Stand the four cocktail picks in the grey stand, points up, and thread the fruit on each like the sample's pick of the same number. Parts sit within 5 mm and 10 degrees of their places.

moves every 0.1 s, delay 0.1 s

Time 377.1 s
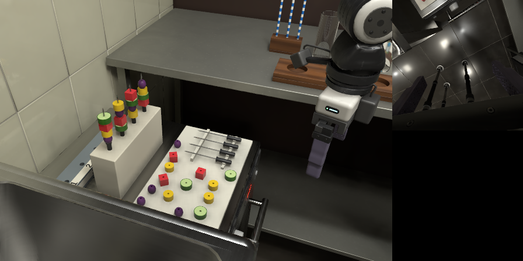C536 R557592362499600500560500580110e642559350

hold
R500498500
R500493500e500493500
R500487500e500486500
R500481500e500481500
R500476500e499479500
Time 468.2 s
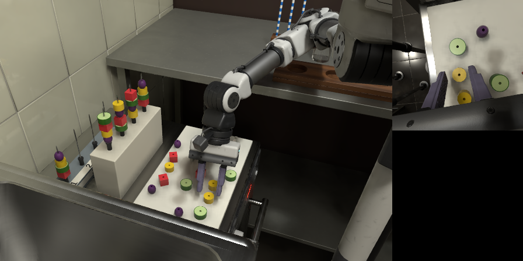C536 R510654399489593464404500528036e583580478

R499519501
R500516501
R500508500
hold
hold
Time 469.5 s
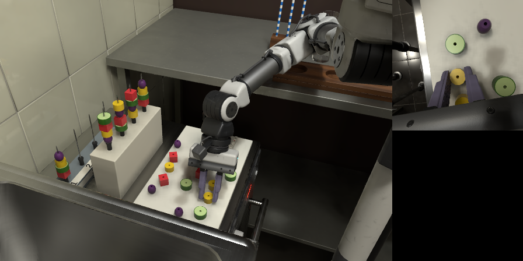C536 R510660399489593464404500528023e583583477

R499470501
R493458503
R485451505
R479450506
R475451507e481474504
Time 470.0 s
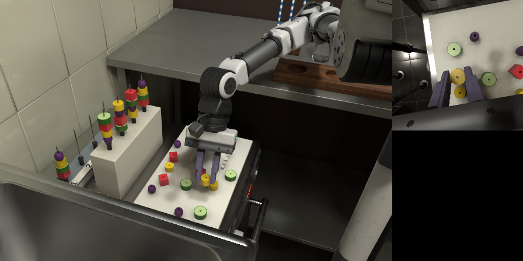C536 R507642400489593464404499528023e582575479

R473452507500501500500e478474502
R473452507e480477501
R473451508500501500500e482477501
R472452509e479478500
R469454509500501500500
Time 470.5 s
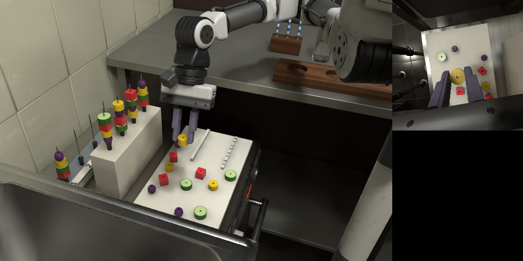C536 R493616405489593465404499529023e571561481

R464458510e474479496
R458466511499501500500e470483494
R453473513e467486492
R449483515500502500500
R447491516
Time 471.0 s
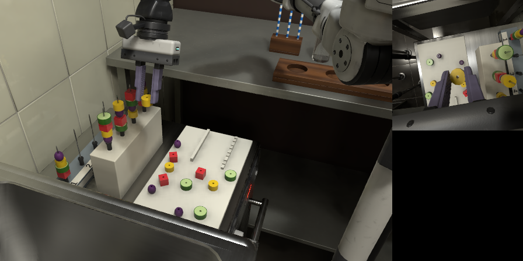C536 R473595411489593464405500530023e556551478

R446498516500502501500e464498487
R446503516
R448510516501502501500
R451518515
R458528513500502500500e471512484
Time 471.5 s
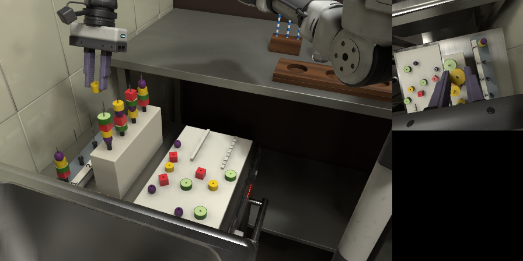C536 R445594420488592464406500533023e536552471

R466537511e477515486
R474543509501501501500e484520490
R482546506501501501500e487523491
R489540504e492520494
R494529502e498514497
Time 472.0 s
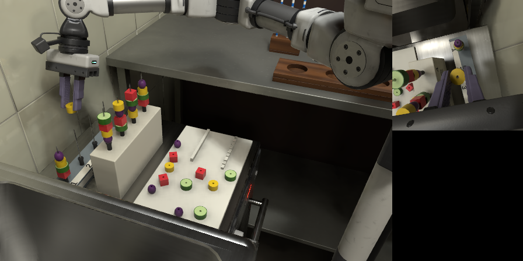C536 R428613425487593464406501535023e524561464

R498516501
hold
R500501500
hold
R500502500
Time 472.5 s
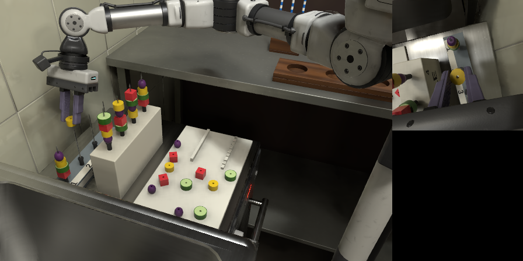C536 R426621425487593465406500535023e523565463

R501506499
R501511499500500501500
R501512500
R500512500
R500519500
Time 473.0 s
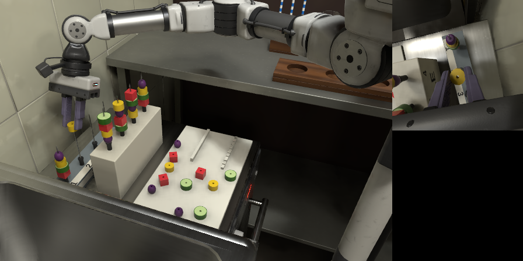C536 R426626425486592465406499535023e523567463

R500528500e500511498
R500536500
R500540500
R500535500
R500526500
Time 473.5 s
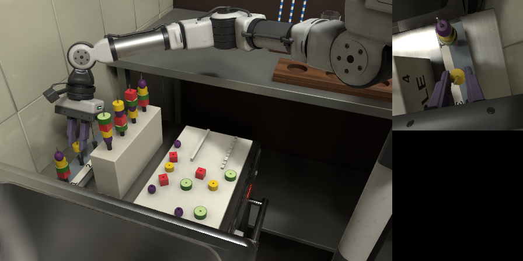C536 R426643425486592465406500535023e523575461

R500515500
R500507500501500500514e499500499
R500502501e499497500
R500501500500500500500e500499500
hold
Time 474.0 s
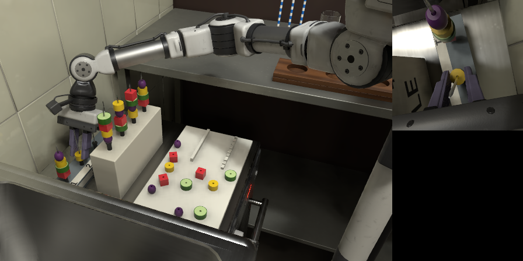C536 R426649425486593465406499535023e522579460

hold
hold
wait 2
R500485500
R500468500500500500494
R500454501e502476507
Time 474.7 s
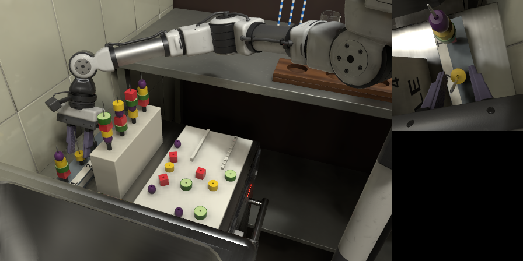C536 R426645425486593465406499535037e523578460

R500448500e502470507
R500444500e501472505
R500444500e501474503
R502445499
R505446497500499500500
